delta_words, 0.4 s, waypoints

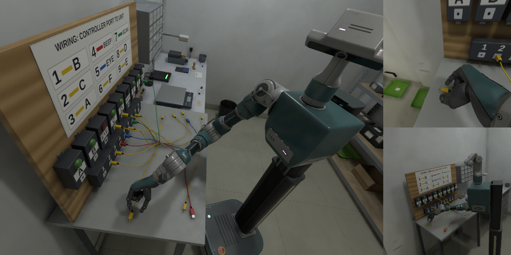R -108 719 327, -11 80 -60, -98 0 17, 15, tips 15 26 125, 15 68 126, 7 43 74, -10 40 66, -21 39 60. Base. Camera 1562, 10 65 76, 99 -15 0

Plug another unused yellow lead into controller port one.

R left 23 down 42 near 2 ccw 5 close 1t500499500i500500500m500500500r500500500l500500500 B500500500
